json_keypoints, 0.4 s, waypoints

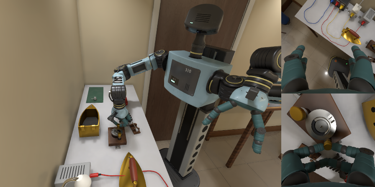R 427 -86 38, -11 -7 -99, 56 -83 -1, 11, tips 19 -14 107, 19 13 108, -19 5 103, -19 -5 103. L 316 376 318, 43 8 -90, 27 -96 3, 112, tips 19 66 131, 19 -66 131, -19 -66 131, -19 66 131. Base. Camera 720 496 583, -51 -73 -46, -84 53 10
{"right": {"points": [440.9, -77.3, 157.3, 418.7, -73.1, 38.5, 435.8, -98.4, 38.3], "thumb": [18.6, -13.8, 107.5], "index": [18.6, 12.9, 107.7], "middle": [-18.6, 5.0, 102.9], "ring": [-18.6, -5.0, 103.3]}, "left": {"points": [264.6, 365.4, 426.0, 333.1, 312.1, 320.1, 298.2, 439.0, 315.6], "thumb": [18.6, 66.1, 131.0], "index": [18.6, -66.1, 131.0], "middle": [-18.6, -66.1, 131.0], "ring": [-18.6, 66.1, 131.0]}, "base": [0.0, 0.0, 0.000]}

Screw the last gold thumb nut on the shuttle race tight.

{"right": {"points": [439.7, -72.4, 158.0, 425.6, -53.1, 39.1, 422.0, -88.8, 39.1], "thumb": [18.6, -17.2, 107.8], "index": [18.6, 16.5, 108.0], "middle": [-18.6, 8.5, 103.1], "ring": [-18.6, -8.2, 103.6]}, "left": {"points": [264.8, 365.9, 425.7, 333.3, 312.6, 319.8, 298.3, 439.5, 315.2]}, "base": [0.2, 0.0, 0.000]}
